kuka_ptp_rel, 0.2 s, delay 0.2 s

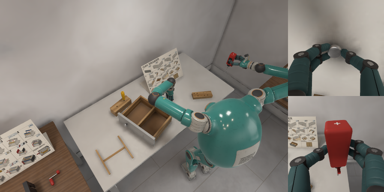R joints 95 131 -90 137 -164 9 -4, 468 -376 334, 92 26 -30, 28 -96 3, 35, tips 0 -23 143, 12 29 147, -12 29 147. L joints 92 55 -86 94 -93 72 60, 502 172 27, 0 0 -100, 100 -1 0, 20, tips 0 18 144, 12 -20 146, -12 -19 146. Torso joints 450. Base. Camera -339 742 1403, 56 -22 -80, -38 -92 -2

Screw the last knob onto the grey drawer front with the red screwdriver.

R: GRIP(19.7)
L: PTP_REL {A1 0.54, A2 0.40, A3 0.30, A4 0.44, A5 0.48, A6 0.60, A7 0.04}
L: GRIP(5.2)
